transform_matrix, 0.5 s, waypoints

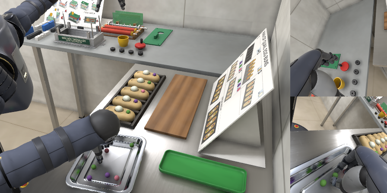R 321 -370 20, 0 0 -100, 0 100 0, 3, tips 15 33 125, 16 58 127, 7 43 74, -10 40 66, -21 39 60. L 500 280 254, 0 0 -100, -100 0 0, 96, tips 15 12 123, 21 -106 124, 4 -106 125, -13 -107 122, -28 -104 102. Camera 291 -941 605, 24 79 -56, 96 -30 -1
right matrix: -1.000 0.005 0.000 0.321 0.005 1.000 -0.003 -0.370 0.000 -0.003 -1.000 0.020; gripper: 0.003; thumb: 0.015 0.033 0.125; index: 0.016 0.058 0.127; middle: 0.007 0.043 0.074; ring: -0.010 0.040 0.066; little: -0.021 0.039 0.060
left matrix: 0.001 -1.000 -0.002 0.500 -1.000 -0.001 0.000 0.280 0.000 0.002 -1.000 0.254; gripper: 0.096; thumb: 0.015 0.012 0.123; index: 0.021 -0.106 0.124; middle: 0.004 -0.106 0.125; ring: -0.013 -0.107 0.122; little: -0.028 -0.104 0.102

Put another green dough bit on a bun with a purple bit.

right matrix: -1.000 0.005 0.002 0.322 0.005 1.000 0.004 -0.369 -0.002 0.004 -1.000 0.036; gripper: 0.000; thumb: 0.016 0.040 0.123; index: 0.017 0.051 0.124; middle: 0.007 0.043 0.069; ring: -0.010 0.040 0.062; little: -0.021 0.039 0.056
left matrix: 0.015 -1.000 -0.002 0.501 -1.000 -0.015 0.000 0.280 0.000 0.002 -1.000 0.254
